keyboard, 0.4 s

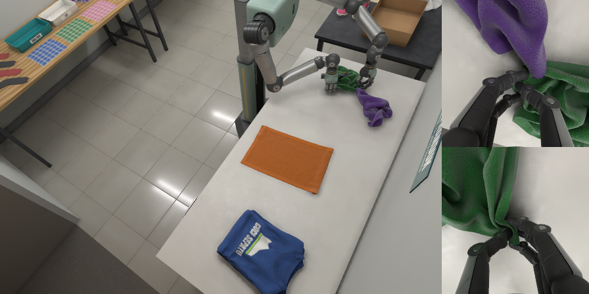R 495 1437 1277, 9 100 -2, -10 -1 -99, 1, tips 0 -12 144, 23 -4 144, 0 7 147, -23 -7 141. L 701 1438 1276, 0 100 -10, -97 3 24, 1, tips 0 8 144, 23 11 141, 0 -10 148, -23 7 141. Base. Camera 2266, -12 84 53, 99 14 0

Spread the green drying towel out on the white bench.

R> a4 r24 s8 k7 q7 l5 x1 L> a6 r20 w18 k9 e6 l5 x1
